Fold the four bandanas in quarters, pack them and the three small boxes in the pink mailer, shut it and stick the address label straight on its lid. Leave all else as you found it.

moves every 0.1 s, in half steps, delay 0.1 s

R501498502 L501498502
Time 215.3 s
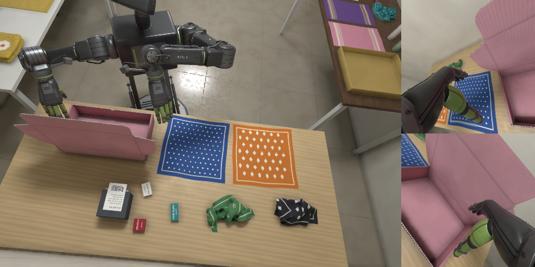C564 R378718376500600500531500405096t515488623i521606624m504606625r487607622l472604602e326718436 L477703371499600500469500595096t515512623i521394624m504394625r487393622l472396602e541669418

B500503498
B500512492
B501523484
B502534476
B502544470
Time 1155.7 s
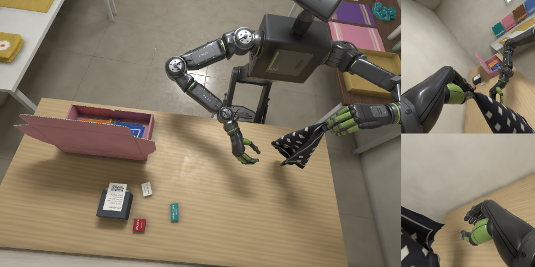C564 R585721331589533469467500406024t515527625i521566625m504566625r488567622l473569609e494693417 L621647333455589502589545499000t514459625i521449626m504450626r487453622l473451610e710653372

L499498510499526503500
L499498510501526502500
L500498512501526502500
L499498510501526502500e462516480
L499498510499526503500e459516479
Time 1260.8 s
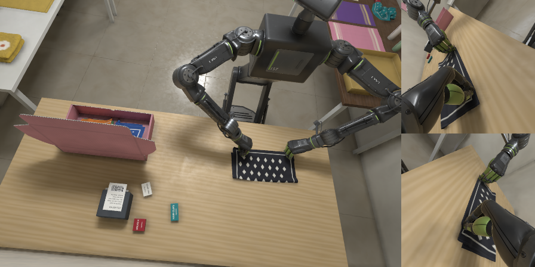C564 R582769357499598481600500492000t514546625i518554626m504547626r488547621l472549609e504680397 L647769353498598481600500493000t515454623i521447626m504453625r488453622l472451609e729679382

R499478494 L499480494
R499472494 L498472492
R499472494 L498470492
R498472492 L496470493
R498470492498500501500 L496472493t500497499i499506498m500498499r500496500l500496500
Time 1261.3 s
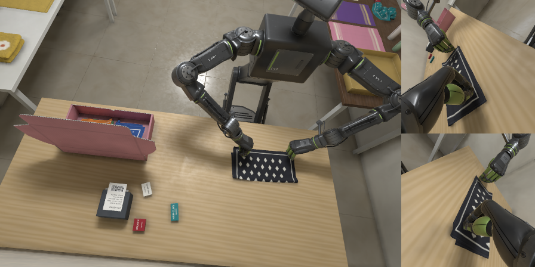C564 R582763355499598481600500492000t514546625i518554626m504547626r488547621l472549609e503678398 L647763351499598481600500493000t515454623i521447626m504453625r488453622l472451609e729677383

R498472492t501497500i503497499m500503500r500504500l500504500 L498474492t500502500i500503499m500497500
R499476494t501496499i504498499m500504500 L499478494
R500484496m499503500 L498484497499502498500t500499499i500504499
R500492500t500500499i501497499 L500490500
Rt500504498i500496499m500500499 L498496501500500500500
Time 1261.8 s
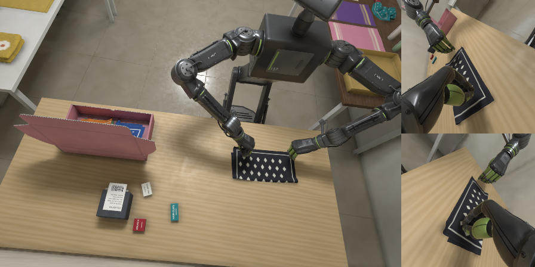C564 R581757353498598481600500492000t515542624i522553626m503551626r488551621l472553609e502676399 L646758349499598481600499492000t515456623i522447626m504450625r488449622l472447609e730675383

Lm500501500
R501498502m500499500 L501498502
Rt501503499i499497499m500499500 Lm500500499
R501502506502500499500t501498500i500502500m500503500r499505501l500504500 L503502505503500501500t499503500i500496500m500495500r499495500l499496501
R500508509506500499500t500488501i500508500m499512500r499513501l498511500 L504506507505500502500t499513501i501489500m500488501r499487501l499489501
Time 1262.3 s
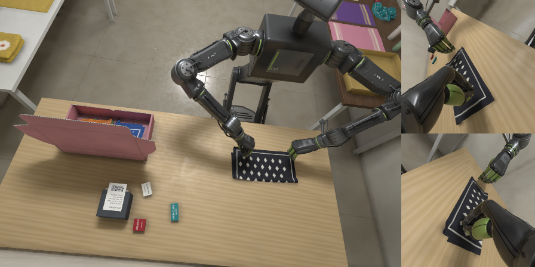C564 R581757353498598481600500492000t514543623i522552626m503550625r488551622l472553609e502676399 L646758349499598482600500492000t515457623i522447626m504451625r488449622l472447609e730675383

R501512511510500497500t500482501i500515501m500515501r500518501l500516500 L506512510508500502500t499519501i501486500m500483502r500482501l501487500
R502514512510500497500t500484501i499516500m501511500r501513500l500511500 L508516510510500501500t500517501i500486500m500489500r501488500l501488499
R501518511510500497500m501509500r500508499l501508500 L507516508512500500500i499492499m500491499r501493499
R501518511509498495500l501504500 L505518509511500503500t501503500l500494500
R500518509507498496500i500501499 L503518510508500502500m500496500
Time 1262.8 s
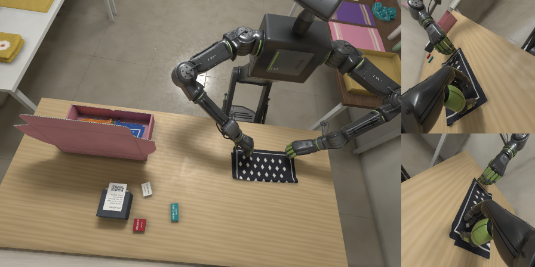C564 R582762355501599489600498493029t515525624i521569626m504567625r487569622l472570610e502679399 L648762351497600491600502492029t514476624i522431626m504433625r488431622l473431609e730679383

R501518506506500499500 L503518510e495506496
R501520506 L501518506
R501520506 L502518503
R502516503e504506495 L501516506
R501508502e507500492 L500510504
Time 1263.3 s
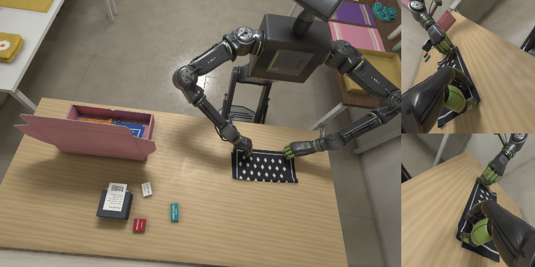C564 R582768357502600493600497493031t515524625i521570625m504569625r487570622l473571610e504683398 L648768353497600494600503492031t515476624i521430625m504431625r488431622l473428609e729682383

R500504500
R499500503 L501500502
hold
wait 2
R500500500 L499500503
R500504500 L498502501
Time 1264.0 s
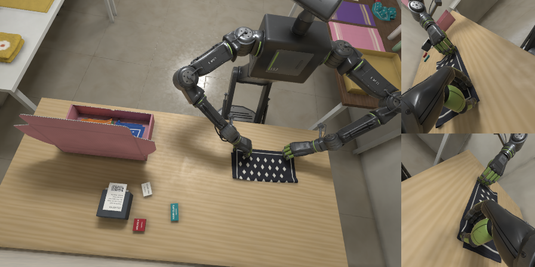C564 R582769357502600493600497493031t515524625i521570625m504569625r487570622l473571610e504683397 L649769353497600493600503492031t515476624i521430625m504431625r488431622l473428609e729683383

R501506502 L500504500
R499506503 L500506500
R499508503t500501500 L501508502
hold
R501506502
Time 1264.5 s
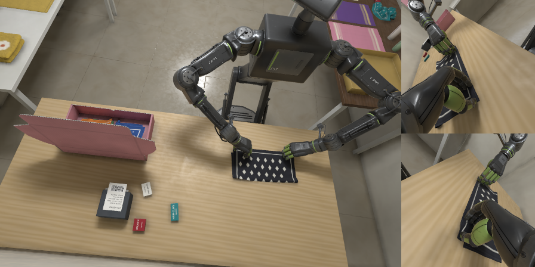C564 R582769357502600493600497493031t515524624i521570625m504569625r487570622l473571610e504684397 L648769353497600493600503493030t515476624i521430625m504431625r488431622l473428609e729683383

Li500501500
hold
Lt499500501
Li499501500
L499506503
R501506502500500500500t501501500
Rt501502500 L501506502i500499500
L501504502t499499500
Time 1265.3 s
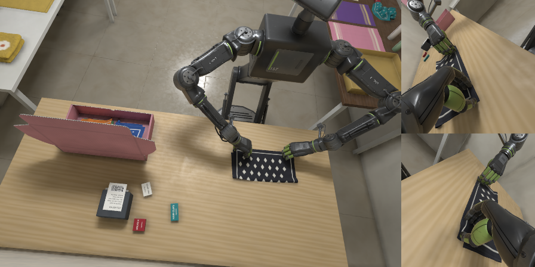C564 R582769356501600493600498492031t515524624i521570625m504569625r487570622l473571610e505683396 L648769353497600493600502493030t515476625i520431625m504431625r488431622l473428609e729683383

Rt500502500
Ri500500501
hold
hold
hold
hold
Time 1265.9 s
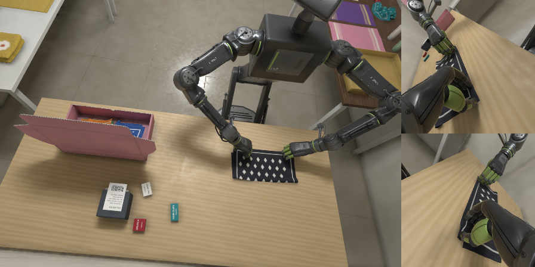C564 R582769356502600493600498492029t515525624i521568626m504569625r487570622l473571610e504683396 L648769353497600493600502492030t515476625i521430625m504431625r488431622l473428609e729683383

Rt500505500i500494500m500495500r500495500l500495500 L498506501t500494500i500505500m500505500r500505500l500505500
R502506503
R504506503t500505500i500494500m500494500r500495500l500495500 L497506502i500505500m500505500r500505500l500505500
R502508503t500505500i500493500m500494500r500495500l500494500 L495506503t500493499i500505500m500505500r500505500l500505500
R502508503i500493500m500494500r500495500l500494500 L493506504i500505500m500505500r500505500l500506500
Rt500505500i500493500m500494500r500495500l500494500 L493504504t500494499i500505500m500505500r500505500l500506500
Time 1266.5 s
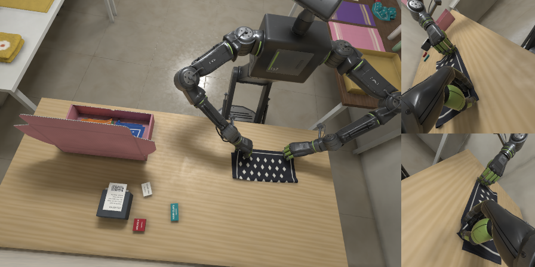C564 R583769356502600493600497492018t515530625i521563626m504563626r487564622l472565610e505684396 L648769352497600493600502492020t515472625i521436625m504437625r488437622l473434610e728683382

R499508503t500505500i500492499m500494500r500495500l500494500 L494504506t501495500i500505500m500505500r500505500l500506500
R499510503t500505500i500491499m500494500r500495500l500494500 L496506505i500505500m500505500r500505500l500506500
R499508503t500505500i500492499m500494500r500495500l500494500 L496506505t500496500i501505500m500505500r500505500l500506500
R500508504t500505500i500493499m500494500r500495500l500494499 L496506505t500495500i501506500m500505500r500505500l500506500
R500508504t500506499i500494498m500493499r500495500l500494499 L496506505t500494500i500506500m500505500r500505500l500506500
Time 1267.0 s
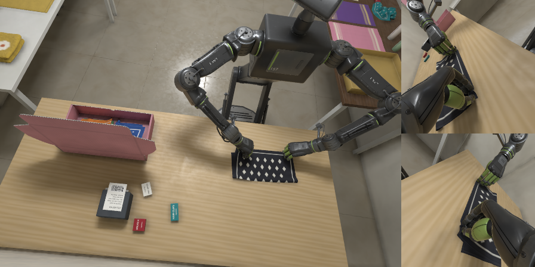C564 R585769356502600493600497492002t515537625i521553626m504553626r487555622l472554610e506684395 L646769352497600493600503492006t514466625i521444626m504445625r488445622l472445610e728683381

R500508504t500504499i500496499m500497499r501492500 L497506504t501494500i500506499m500505500r500505500l500505499
R502508503t501510497i499493498m501496498 L497508504t501493499i500507498m500506499r500505500
Rt501514495i499491497m501495497 L495508503i500505498m500501499
R504508503 L496506505t502488497i499507498m500501499
R504508503 L496506505t502484495i498509497m500502499
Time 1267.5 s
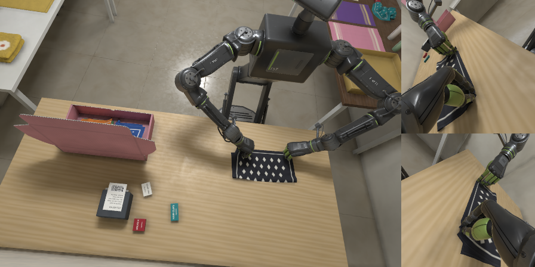C564 R585769356502600493600497492000t514537625i521551626m504551626r488547622l472549609e506683394 L645769353497600493600503493000t514464626i522449626m504451625r488452622l472451609e727683381

Rt502514496
hold
Lm501503499
L501508502
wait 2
L501506502
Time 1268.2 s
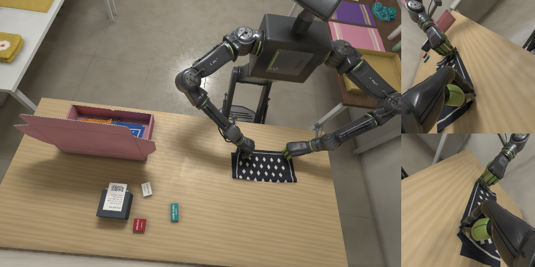C564 R586769356502600493600498492000t514537625i521550626m504551626r488547622l472549609e506683394 L645769353497600493600503492000t514462625i521449626m504451625r488453622l472451609e727683381

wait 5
R500506504t503519493i499490496m501494497 Lt503481493i499511496m500504498
Rt503524491i499488495m501493496 L502504503t503476491i499513495m500505497
R500504504 Li499514494
L501502502
R500502504m500492496
hold
hold
hold
R499498503 L501496502
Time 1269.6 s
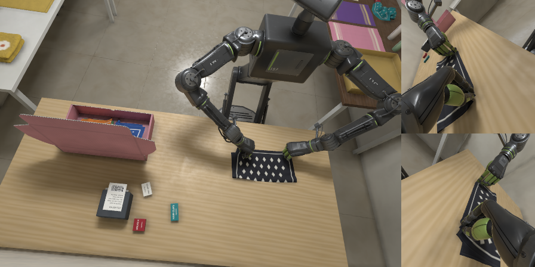C564 R586769356502600493600498492000t514538625i524550626m504552626r488547622l472549609e506683394 L645769353497600493600503492000t513461625i519449626m504452625r488453622l472451609e727683381

R500492500 L500490500
R500484496 L498484497t504477491
R500476496 L497478495
R498474497 L497474495
R497474495 L497474495
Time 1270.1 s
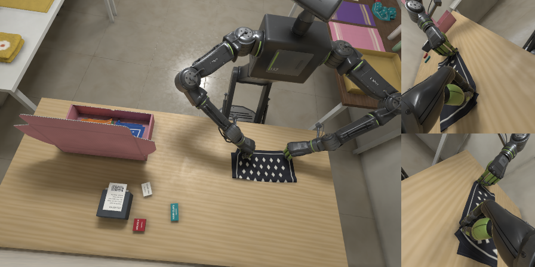C564 R586766355502600493600498493000t514538625i524550626m504552626r488547622l472549609e506682395 L644766352497600493600503492000t513457624i519450625m504452625r488453622l472451609e727682381

R497476495 L499476494
R497476495 L499478494
R499480494 L498482497t503491497i501505498m501500499r500497500l500496500
R501486497 L499486498
R500494500 L499492498t503489496i500506497m500501499
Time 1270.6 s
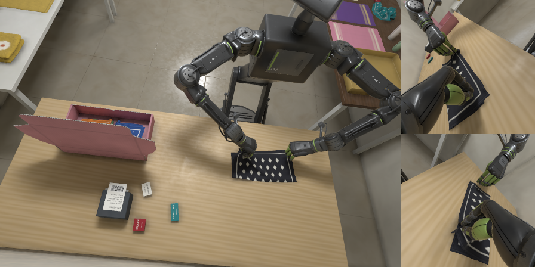C564 R585760353502600493600498493000t514538625i524550626m504552626r488547622l472549609e505679396 L644760350497600494600503492000t514457624i520450626m504451625r488451622l473449609e727679381

Lt502490496i500506497m500502499
L499498503t501498499i500502499m499500500
hold
hold
Lm501501500
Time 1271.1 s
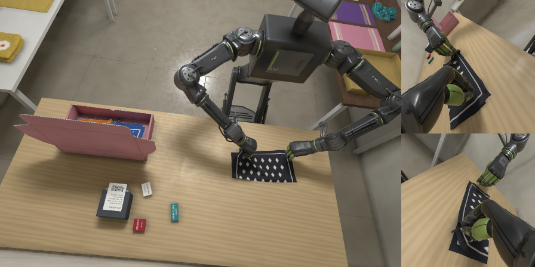C564 R585760353502600493600498493000t514539625i524550626m504552626r488547622l472549609e505679396 L644760349497600493600503492000t514458624i521448625m503450625r488450622l472447609e727679381

hold
hold
hold
hold
hold
hold
Lt501498499
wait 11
Li500502500
hold
hold
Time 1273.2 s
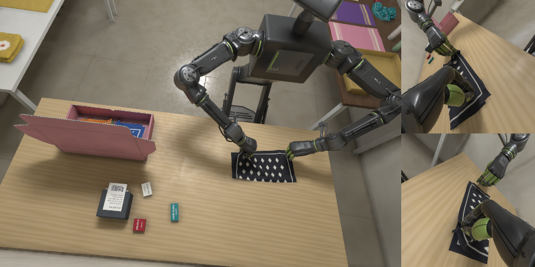C564 R585760353502600493600498493000t514539625i524550626m504552626r488547622l472549609e505679396 L644760349497600493600503492000t514458624i522449626m504451625r488450622l472447609e727679381

Li500502499
hold
hold
hold
hold
Lt500497499i500499500
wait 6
L498500505t500499499i501496501m500498500r500498500l500499501
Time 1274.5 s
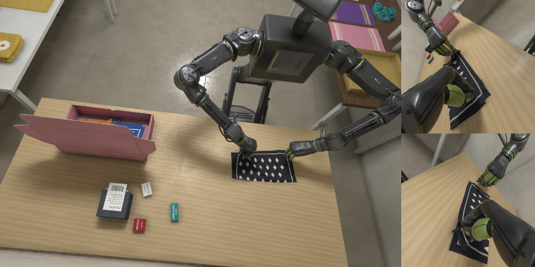C564 R585760353502600493600498493000t514539625i524550626m504552626r488547622l472549609e505679396 L644760349497600493600503492000t514460624i521451625m504451625r488450622l472447609e727679381

L499502510501500497500t500507500i501489502m500493501r499492500l499492501
L496506514t500515500i502480502m500480503r500487500l499487501
L495508516t501516500i500483500m500487500r500484500l500485500e495496496
L495510516i499487499m500489499r500489500e495498496
L496508514r500493500l501494499e495498496
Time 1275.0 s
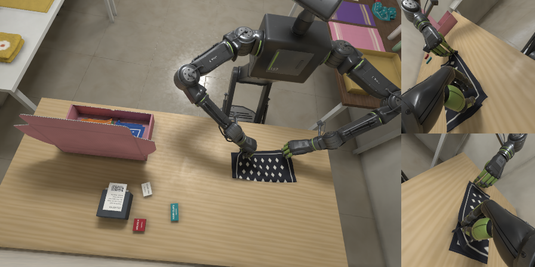C564 R585759353502600493600498493000t514539625i524550626m504552626r488547622l472549609e505679396 L643762352498600494600502492024t514474624i522435626m504435626r488435622l472432610e727679380

L498510513499502498500i500497500e495502496
L499510510t500500501i500499499m500498500
L498512508i500500499m500499500
L498512508
L499516507t501499500i499501500
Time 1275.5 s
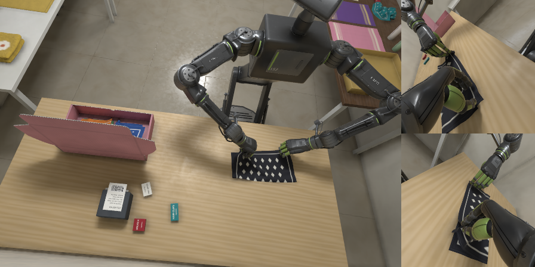C564 R585760353502600493600498493000t514539625i524550626m504552626r488547622l472549609e505679396 L642765355498600493600501492031t514476624i522430625m504431625r488430622l473429609e725680379

L498516505
L500512504
L500506504t500499500
L499502503
hold
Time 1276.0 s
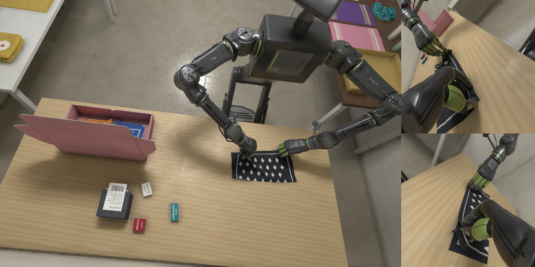C564 R585760353502600493600498493000t514539625i524550626m504552626r488547622l472549609e505679396 L642769355499600494600501492029t515475624i521431625m504431625r488430622l473429609e725681379

hold
L501498502
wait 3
L499500503
L499504503
L501506502
L500506500
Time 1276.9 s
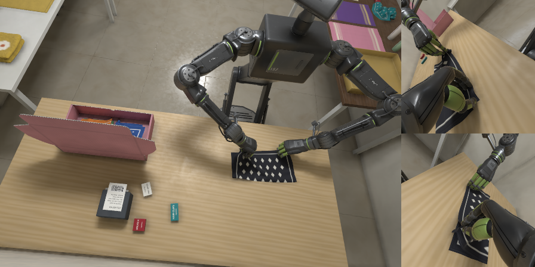C564 R585760353502600493600498493000t514539625i524550626m504552626r488547622l472549609e505679396 L642769355498600494600501492029t515475624i521432625m504431625r488430622l473429609e725682379

L501508502
hold
L503506501i501499500
Li501498500
hold
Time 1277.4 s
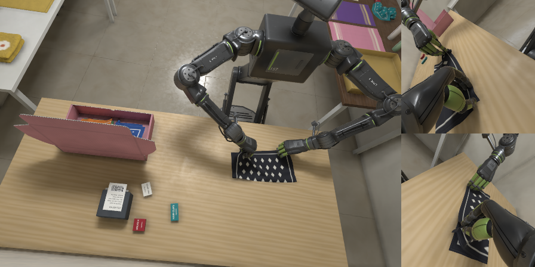C564 R585760353502600493600498493000t514539625i524550626m504552626r488547622l472549609e505680395 L642769355498600493600501492029t515475624i521432625m504431625r488430622l473429609e724682379

hold
Lt499500500
hold
Li500498501
hold
hold
Lt499500500
hold
L501508502
hold
Li499497501
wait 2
Li500496501
Lt500500501
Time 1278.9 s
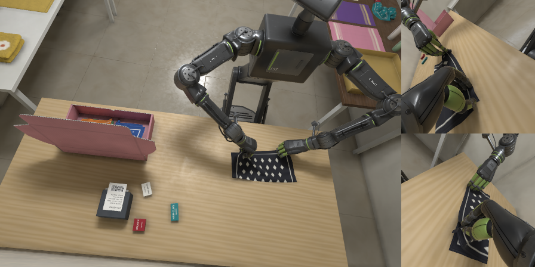C564 R585760353502600493600498493000t514539625i524550626m504552626r488547622l472549609e505680395 L641769355498600493600501491029t515475625i521432625m504431625r488430622l473429609e724683379

L503506501
Li500495501
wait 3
Lt499501499i501497500
hold
hold
Lt500501500i501498501
hold
Lt501497500i500501500m500501500r500505500l500505500
Lt501492498i499503499m500503499r500506500
Lt501490498i499504499l500505500
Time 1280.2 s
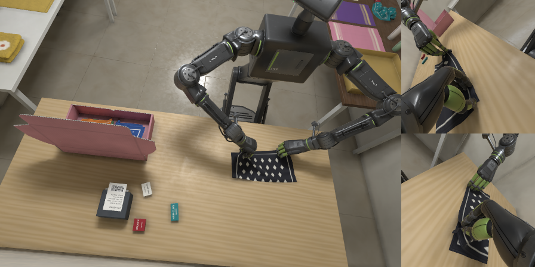C564 R585760353502600493600498493000t514539625i524550626m504552626r488547622l472549609e505679395 L641769355498600493600502492028t515474624i521431625m504432625r488433622l473431609e725683379

L502506503i500504499m500503499
hold
L504506503t500498500i500503500r500501500l500501500
L502506503t500498500m500501500r500502500l500501500
L502508503m500501500l500502500
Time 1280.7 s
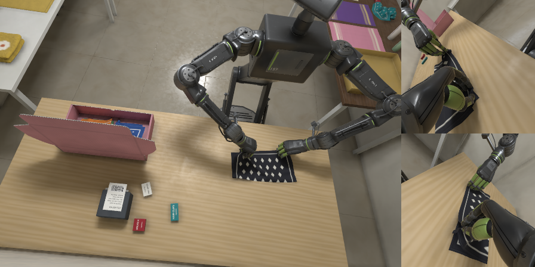C564 R585760353502600493600498493000t514539625i524550626m504552626r488547622l472549609e505679396 L641770355498600493600502492016t516466622i521435624m504435624r488436622l473435609e724683379

Lt500498500i500502500m500502500r500502500l500502500
R501498502 L503508501t500498500i500502500m500502500l500502500
Lm500502500r500502500
L504508503t500498499i500502500l500501500
Li500502500m500502500r500502500l500502500
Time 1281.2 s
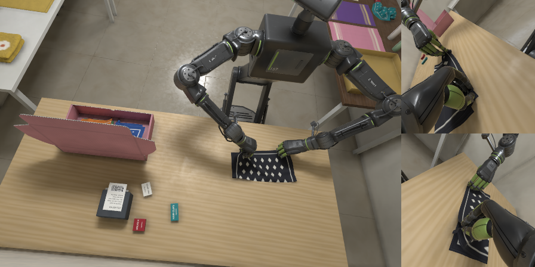C564 R585760353502600493600498493000t514539625i524550626m504552626r488547622l472549609e505679396 L640770355498600493600502492010t516463622i521438624m504438624r488440622l473437609e724683378

L504508503
Lt500499500
L504506503
L502508503
Li500501500
Lt500499500i500501501m500501500r500501500l500501500
L504506503
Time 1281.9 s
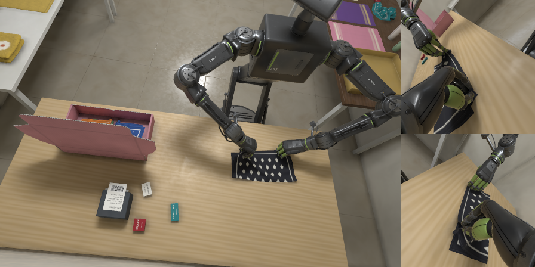C564 R585759353502600493600498493000t514539625i524550626m504552626r488547622l472549609e505679396 L640770355498600493600502492005t516460622i520441624m504440624r488442622l473440609e723683378

hold
L504508503t500499500i500501500m500501500r500501500l500501500
hold
Lr500501500
L505508502t500499500l500501500
Lr500501500
Lm500501500
Li500501500
Lt500499500
Ll500501500
Lr500501500
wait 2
Lt500497499i500502500m500501500
L504506503t500491496i500505499m500503499
L504504503t501490496i500506499
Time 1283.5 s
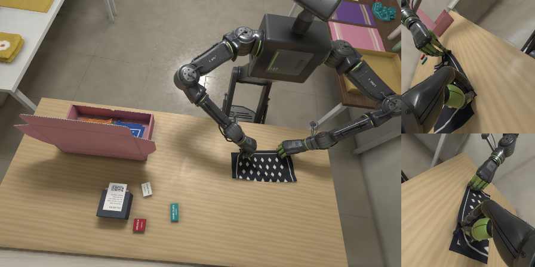C564 R585760353502600493600498493000t514539625i524550626m504552626r488547622l472549609e505679396 L640770355498600493600502492001t516458622i520443623m504442624r488444622l473442609e723683378

Lt501490496m500503499
L505504504r500501500l500501500
L505504504t501490497i500507498
L504502503t501490496m500502500
Lr500501500l500501500
Lt501490496i500508498r500502500l500502500
Lm500502499
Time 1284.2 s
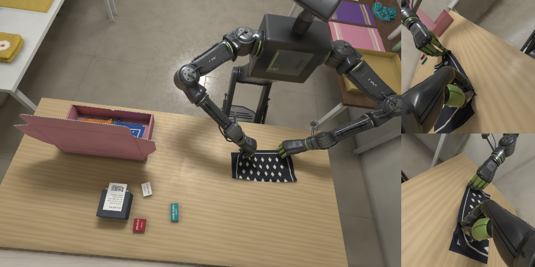C564 R585760353502600493600498493000t514539625i524550626m504552626r488547622l472549609e505679396 L640770355498600493600501492000t516456621i521443624m504445624r488446622l473444609e724683378

Li499509497m500503499
Lt501489496l500501500
Lr500501500
L503500501
L502494499i500509497m500503499
L501486497t502489495
L500478496i500510497l500501500
L499474494t501488495m500503499r500501500
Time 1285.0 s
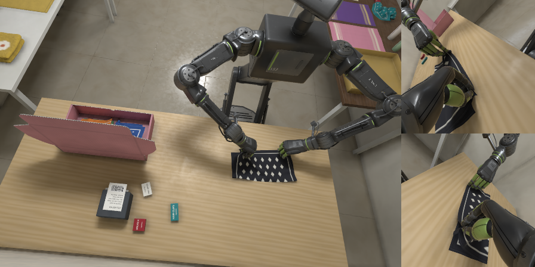C564 R585760353502600493600498493000t514539625i524550626m504552626r488547622l472549609e505679396 L640769355499600494600501491000t516455622i521443625m504446624r488448622l473446609e724682378

L499474494
L501476493m501503499
L501476493i499510496
L500480496
L499486498
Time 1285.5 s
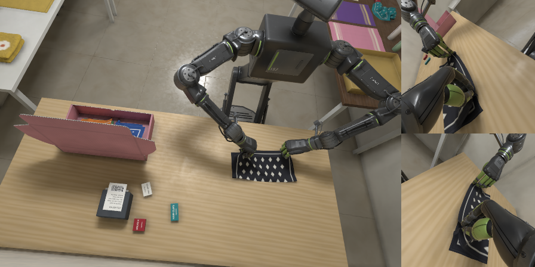C564 R585759353502600493600498493000t513539625i524550626m504552626r488547622l472549609e505679396 L640762352498600493600501492000t516455622i521444625m504447624r488449622l473447609e725679379

L500492500
hold
hold
L499498503
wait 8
R498490497 L500490496
R494480490 L501480490
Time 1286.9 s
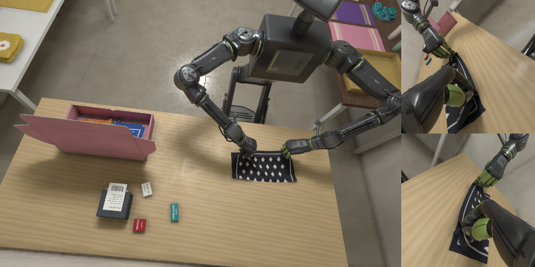C564 R585759353502600493600498493000t513539625i524550626m504552626r488547622l472549609e505679396 L640760352499600494600501491000t516455622i521444625m505447624r488449622l473447609e725679379

R490472483 L502472483
R490470478e501486497 L502468478e496486497
R492468477 L501466477e494482494
R493466474 L500466475
R493468474 L499468473
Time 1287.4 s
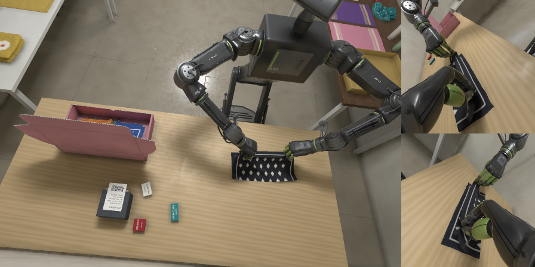C564 R582752347502600493600498493000t513539625i524550626m504552626r488547622l472549609e505676395 L640753346498600494600501491000t516455622i521444625m505447624r488449622l473447609e724675378

R494468473 L499468473
R496470472 L501470472
R497470470 L500470470
R497470470 L497470470
R497470470 L497470470
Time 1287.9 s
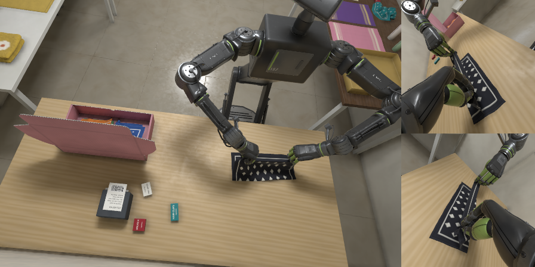C564 R581745340502600493600498493000t513539625i524550626m504552626r488547622l472549609e506675394 L640745339498600494600501491000t516455622i521443625m505447624r488449622l473447609e723674377

R499472469 L499472469
R499474469e518488483 L498474467
R499478469 L498478467e478490485
R497480465 L497480465e479490487
R497484463 L497484461
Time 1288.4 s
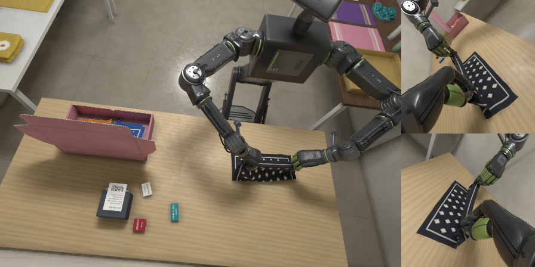C564 R580738329502600493600498493000t513539625i524550626m504552626r488547622l472549609e511672389 L639738328498600494600501491000t516455622i521444625m505447624r488449622l473447609e717671373

R497488458 L497488458
R498488455 L497488454
R496488456 L497490454
R496490463 L497492465
R497496474 L498496476
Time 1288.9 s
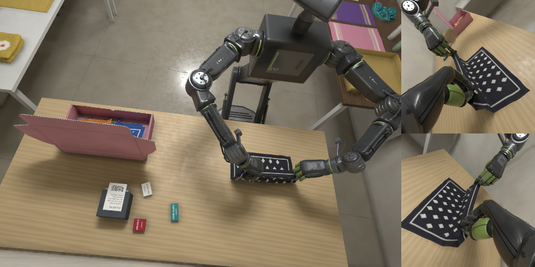C564 R579735317502600493600498493000t513539625i524550626m504552626r488547622l472549609e519674383 L638735316498600494600501491000t516455622i521444625m505447624r488449622l473447609e710674369

R499510487 L499510487
R500526496 L500526496497498499500
R500538500 L500536500
R500542504 L502542503500500500500e491522496
R501536513 L501538511e494516497
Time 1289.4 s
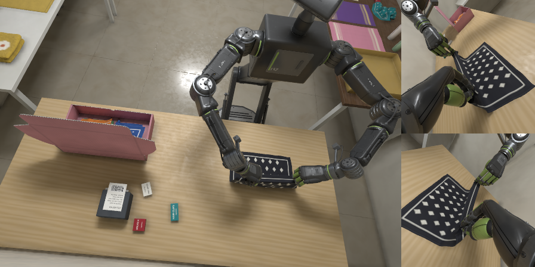C564 R579741314502600493600498493000t513539625i524550626m504552626r488547622l472549609e521679381 L638742313499600493600501492000t516455622i521444625m505447624r488449622l473447609e707678368

R501530522 L501530522
R501526531 L502526533
R503526539 L504526541
R503522539e483500511 L504522541
R503522537 L503520539
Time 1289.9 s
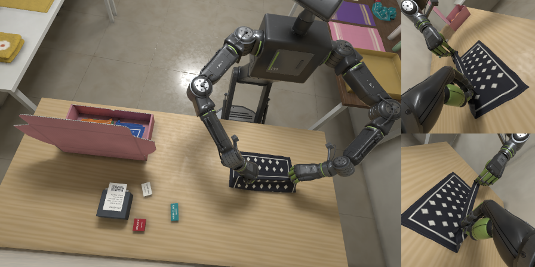C564 R580749320502600493600498493000t513539625i524550626m504552626r488547622l472549609e517681384 L638750319499600493600501492000t516455622i521444625m505447624r488449622l473447609e711680370

R502518536 L504518537e513502507
R503518535 L503518537e514502508
R503518535 L503516539e514504508
R503516535 L504516541e514502508
R502516536 L503516539e515502510
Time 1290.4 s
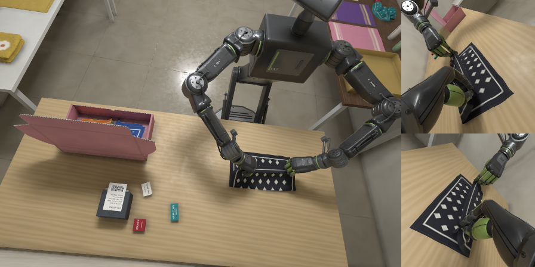C564 R580755329502600493600498493000t513539625i524550626m504552626r488547622l472549609e513681388 L639756329499600493600501492000t516455622i521444625m505447624r488449622l473447609e716681373

R502514536 L503516539e511506508
R503516537 L503516539e511502508
R503518539 L503516539e511500508
R503516537 L503516539
R503518537 L503518539
